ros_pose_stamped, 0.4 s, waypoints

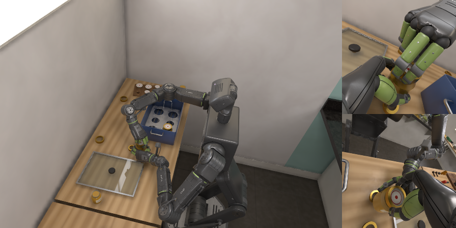R 456 15 141, 0 -1 -100, -81 58 0, 51, tips 14 12 124, 24 78 125, 7 78 125, -10 42 56, -22 42 51. L 456 11 85, 32 -84 -44, -94 -35 1, 60, tips 17 -10 124, 23 -84 125, 6 -85 125, -10 -43 56, -22 -41 51. Base. Camera 166 1019 1348, 9 -73 -68, -97 -21 9
right_pose: {position: {x: 0.4559, y: 0.0153, z: 0.1408}, orientation: {x: 0.456, y: -0.890, z: 0.002, w: 0.003}}
right_gripper: {position: 0.0511}
right_thumb: {thumb_x: 0.0139, thumb_y: 0.0120, thumb_z: 0.1242}
right_index: {index_x: 0.0238, index_y: 0.0779, index_z: 0.1250}
right_middle: {middle_x: 0.0066, middle_y: 0.0783, middle_z: 0.1251}
right_ring: {ring_x: -0.0101, ring_y: 0.0424, ring_z: 0.0562}
right_little: {little_x: -0.0218, little_y: 0.0417, little_z: 0.0512}
left_pose: {position: {x: 0.4564, y: 0.0114, z: 0.0846}, orientation: {x: 0.698, y: -0.480, z: 0.436, w: 0.304}}
left_gripper: {position: 0.0601}
left_thumb: {thumb_x: 0.0165, thumb_y: -0.0095, thumb_z: 0.1243}
left_index: {index_x: 0.0227, index_y: -0.0842, index_z: 0.1254}
left_middle: {middle_x: 0.0061, middle_y: -0.0850, middle_z: 0.1253}
left_ring: {ring_x: -0.0100, ring_y: -0.0428, ring_z: 0.0557}
left_little: {little_x: -0.0217, little_y: -0.0415, little_z: 0.0513}
base: {forward: 0.0000, left: 0.0000, turn_left: 0.000}

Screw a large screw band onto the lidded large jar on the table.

right_pose: {position: {x: 0.4558, y: 0.0140, z: 0.1392}, orientation: {x: 0.107, y: -0.994, z: 0.007, w: 0.003}}
right_gripper: {position: 0.0360}
right_thumb: {thumb_x: 0.0185, thumb_y: 0.0442, thumb_z: 0.1172}
right_index: {index_x: 0.0219, index_y: 0.0629, index_z: 0.1223}
right_middle: {middle_x: 0.0062, middle_y: 0.0609, middle_z: 0.1203}
right_ring: {ring_x: -0.0101, ring_y: 0.0430, ring_z: 0.0555}
right_little: {little_x: -0.0212, little_y: 0.0408, little_z: 0.0519}
left_pose: {position: {x: 0.4560, y: 0.0115, z: 0.0855}, orientation: {x: 0.700, y: -0.479, z: 0.435, w: 0.303}}
left_gripper: {position: 0.0452}
left_thumb: {thumb_x: 0.0196, thumb_y: -0.0415, thumb_z: 0.1183}
left_index: {index_x: 0.0216, index_y: -0.0681, index_z: 0.1236}
left_middle: {middle_x: 0.0061, middle_y: -0.0681, middle_z: 0.1221}
left_ring: {ring_x: -0.0101, ring_y: -0.0431, ring_z: 0.0553}
left_little: {little_x: -0.0210, little_y: -0.0406, little_z: 0.0520}
base: {forward: -0.0001, left: 0.0001, turn_left: 0.000}
